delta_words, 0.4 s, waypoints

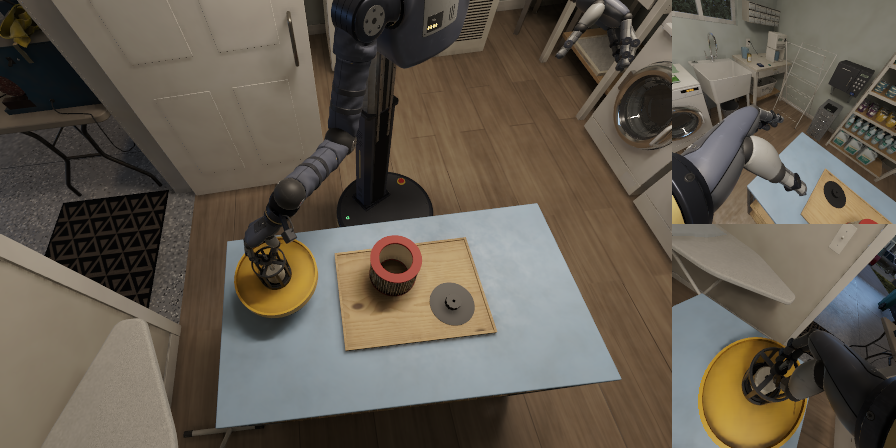R -239 829 375, 4 98 -18, -98 0 -22, 14, tips 15 34 123, 25 64 125, 6 62 124, -10 43 56, -22 42 51. L 508 482 657, -29 65 -70, -90 5 43, 96, tips 15 12 123, 21 -106 124, 4 -106 125, -13 -107 122, -28 -104 102. Base. Camera 1863, -6 87 49, 100 6 0

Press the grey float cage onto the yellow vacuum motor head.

R up 4 near 1 tipaway 0 open 1t500499500i500502500m500501500r500499500l500500501 L right 1 down 1 away 1 B500500500
